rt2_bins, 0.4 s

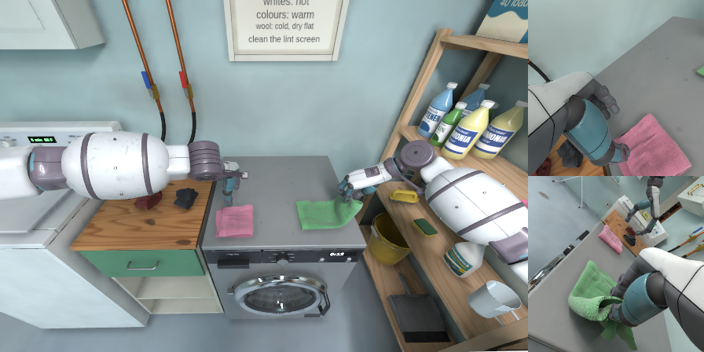R 688 -309 970, 23 14 -96, 0 99 14, 0, tips 20 42 154, 31 62 155, 6 62 154. L 683 115 997, 0 0 -100, -100 9 0, 60, tips 21 -18 153, 30 -98 154, 6 -98 155. Base. Head 0 40. Camera 160 0 1517, 76 0 -64, 0 -100 0

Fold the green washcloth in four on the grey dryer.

0 128 146 128 94 128 127 255 128 128 128 128 128 128 128 128 128 128 128 128 128 128 128 126 128 128 128 128 128 128 128 128 128 128 128 128 128 128
